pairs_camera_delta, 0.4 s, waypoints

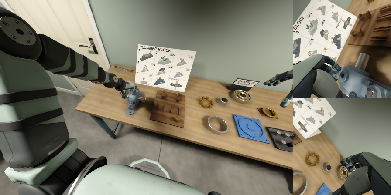R 442 -17 335, 0 62 79, 25 -76 60, 81, tips 13 -10 103, 18 89 104, 3 90 105, -11 90 102. L -95 -20 625, 1 63 78, -64 60 -48, 36, tips 13 -6 96, 13 -71 94, 5 -37 62, -8 -34 55. Base. Head 14 52. Camera 597, 0 -62 -79

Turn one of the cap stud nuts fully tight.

R: position x=+0 y=+0 z=+0 | L: position x=+10 y=-32 z=+25 rotation rx=+0.2 ry=+7.5 rz=+9.5 grip=-19 thumb thumb_x=+1 thumb_y=-13 thumb_z=-6 index index_x=+2 index_y=+13 index_z=-3 middle middle_x=+0 middle_y=+0 middle_z=+0 ring ring_x=+0 ring_y=+0 ring_z=+0 | base forward=+0 left=+0 turn_left=+0.0
